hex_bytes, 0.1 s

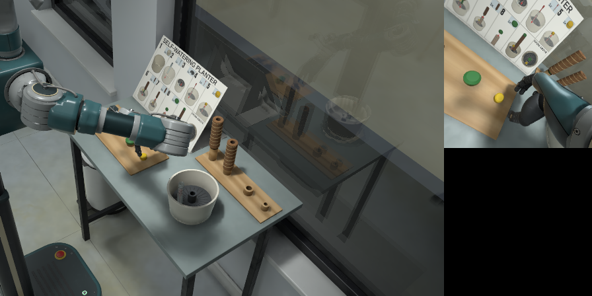R -126 1237 1289, -1 100 0, 74 1 67, 48, tips 15 16 124, 23 78 125, 6 78 125, -10 40 66, -21 39 59. Base. Camera 1313, 8 68 73, 99 -12 0

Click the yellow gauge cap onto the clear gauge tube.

85480E854800800800813800800800800800800800800800800800800800800800800800800
